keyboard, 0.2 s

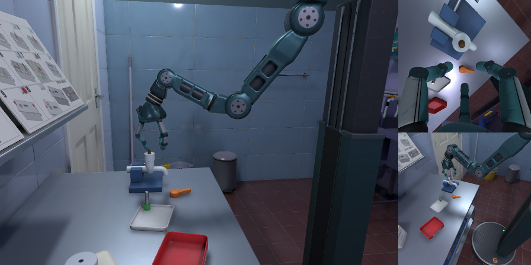R -151 287 975, 13 99 1, 97 -12 21, 53, tips 0 -35 152, 30 17 153, -30 18 153. Base. Camera 458, 0 24 97, 100 -1 0

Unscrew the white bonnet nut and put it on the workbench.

> a23 f6 w22 e5 l1
